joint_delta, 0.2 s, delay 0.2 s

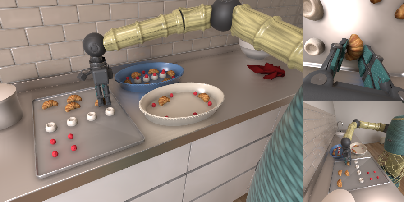R joints 102 14 71 80 104 78 -10, 820 84 27, 0 -2 -100, 96 -29 0, 36. Torso joints 610. Base. Camera 107 366 475, 68 -51 -53, -60 -80 1

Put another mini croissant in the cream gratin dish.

R533527510531518521508499 B500500500
